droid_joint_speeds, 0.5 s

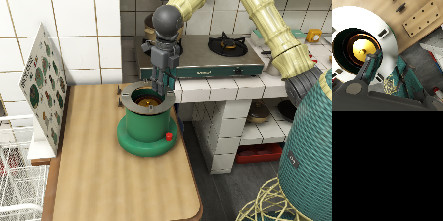R joints 151 51 45 118 -56 -82 105, 589 -261 205, -1 0 -100, -82 -57 0, 37. Torso joints 501. Camera 756 587 800, -16 -76 -63, -98 16 6

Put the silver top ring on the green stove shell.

[-0.01, 0.00, -0.02, 0.02, -0.03, 0.04, 0.03, 1.00, 0.000]
